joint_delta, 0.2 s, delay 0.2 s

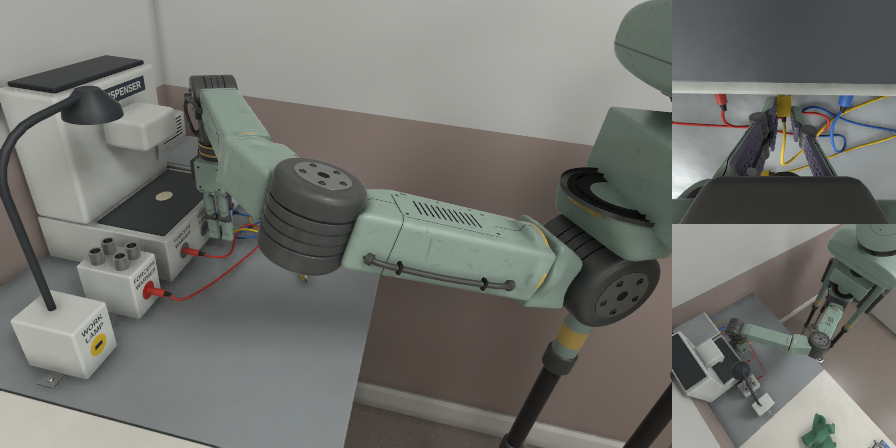R joints -20 103 91 82 76 91 125, 764 -218 48, -1 0 -100, -12 -99 0, 17. Torso joints 577. Base. Camera 528 458 503, 3 -85 -53, -99 -8 8

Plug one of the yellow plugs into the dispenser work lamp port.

R512499505477505502509492 B500500500
